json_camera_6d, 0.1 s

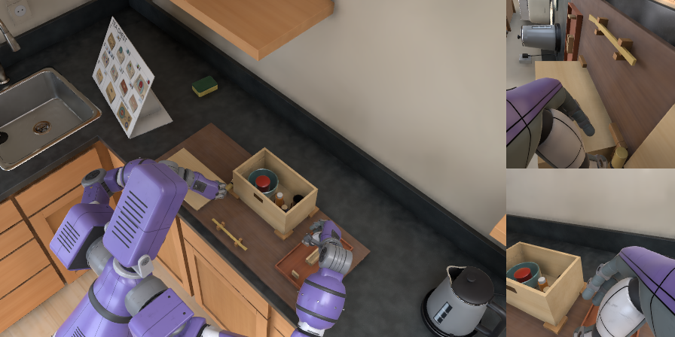R 170 198 1572, -48 22 85, 59 -64 50, 34, tips 15 22 125, 23 71 125, 7 72 125, -10 40 66. L -118 70 1865, 45 -6 89, -77 -52 36, 15, tips 15 -25 125, 15 -68 125, 6 -43 74, -10 -40 66. Base. Camera 1596, 1 -61 -79
{"right": {"position": [0.170, 0.198, 1.572], "rotation": [-0.649, -0.740, -0.174, 0.591, -0.635, 0.497], "gripper": 0.034, "thumb": [0.015, 0.022, 0.125], "index": [0.023, 0.071, 0.125], "middle": [0.007, 0.072, 0.125], "ring": [-0.010, 0.040, 0.066]}, "left": {"position": [-0.118, 0.070, 1.865], "rotation": [-0.444, 0.850, 0.282, -0.775, -0.523, 0.356], "gripper": 0.015, "thumb": [0.015, -0.025, 0.125], "index": [0.015, -0.068, 0.125], "middle": [0.006, -0.043, 0.074], "ring": [-0.010, -0.040, 0.066]}, "base": [0.000, 0.000, 0.000]}

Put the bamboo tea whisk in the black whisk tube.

{"right": {"position": [0.170, 0.199, 1.572], "rotation": [-0.649, -0.740, -0.174, 0.591, -0.635, 0.497], "gripper": 0.034, "thumb": [0.015, 0.022, 0.125], "index": [0.023, 0.071, 0.125], "middle": [0.007, 0.072, 0.125], "ring": [-0.010, 0.040, 0.066]}, "left": {"position": [-0.117, 0.070, 1.870], "rotation": [-0.444, 0.851, 0.280, -0.776, -0.521, 0.355], "gripper": 0.015, "thumb": [0.015, -0.026, 0.124], "index": [0.015, -0.068, 0.125], "middle": [0.006, -0.044, 0.074], "ring": [-0.010, -0.040, 0.065]}, "base": [0.000, 0.000, 0.000]}
